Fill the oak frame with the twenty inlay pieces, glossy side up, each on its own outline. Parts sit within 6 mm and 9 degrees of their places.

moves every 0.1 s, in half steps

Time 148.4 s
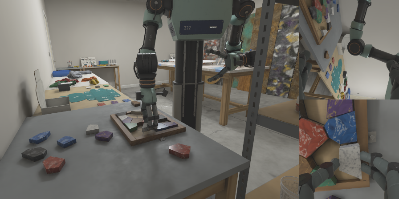C516 R497570407500600500538500408033t500476646i512525647m488527647e495521486 L577521474401515496485401503126t500575645i512426647m488426647e642509555

R499514502
R499514502
R501512503
R501508503
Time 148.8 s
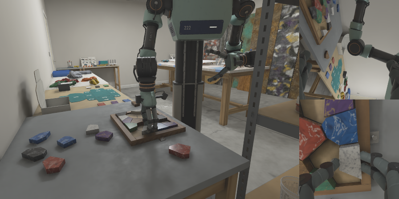C516 R497573407500600500538500408033t500476646i512525647m488527647e495521486 L577521474401515496485401503126t500575645i512426647m488426647e642509555

R501506503
hold
R499500502
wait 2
R501500503t500507498i500494498m500493498
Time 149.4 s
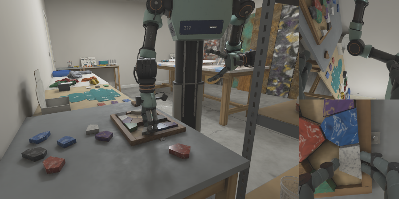C516 R497574407500600500538500408033t500476646i512525647m488527647e495521486 L577521474401515496485401503126t500575645i512426647m488426647e642509555

R501502503t500502499i500498499m500498499
Rt500499500i500501500m500501500
R499498502t500498500i500502500m500502500
R499490502t500497500i500504501m500504501
